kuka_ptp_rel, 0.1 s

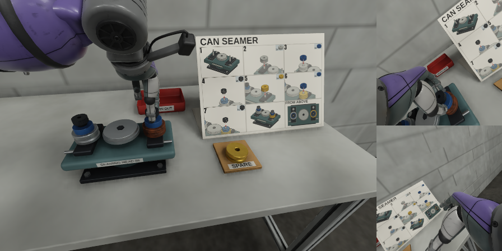R joints 52 69 23 121 -94 74 -106, 495 -300 228, 33 77 -55, 91 -42 -4, 96, tips 15 -12 123, 21 106 124, 4 106 125, -13 107 122. L joints 155 53 -101 122 75 -94 91, 506 201 139, 0 1 -100, -90 -43 0, 36, tips 14 -22 125, 24 -73 126, 6 -72 126, -10 -40 63. Torso joints 295. Base. Camera 204 25 342, 78 23 -59, 28 -96 0

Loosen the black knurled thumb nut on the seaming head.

L: PTP_REL {A1 -1.63, A2 3.45, A3 1.83, A4 -0.81, A5 2.99, A6 6.40, A7 -14.26}
